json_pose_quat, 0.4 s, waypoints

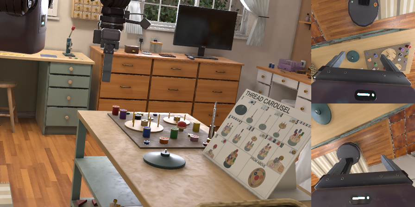R 366 -359 340, 0 0 -100, 0 -100 0, 110. L 374 26 387, 0 0 -100, 0 100 0, 110. Base. Camera 373 -1563 542, 11 97 -22, 99 -8 13
{"right": {"position": [0.366, -0.359, 0.340], "rotation": [0.001, -1.000, 0.000, 0.001], "gripper": 0.110}, "left": {"position": [0.374, 0.026, 0.387], "rotation": [0.002, 0.000, -1.000, 0.000], "gripper": 0.110}, "base": [0.000, 0.000, 0.000]}

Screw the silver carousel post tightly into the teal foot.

{"right": {"position": [0.375, -0.346, 0.339], "rotation": [0.001, -1.000, 0.000, 0.000]}, "left": {"position": [0.383, 0.038, 0.384], "rotation": [0.001, 0.000, -1.000, 0.000]}, "base": [0.043, 0.006, -0.220]}
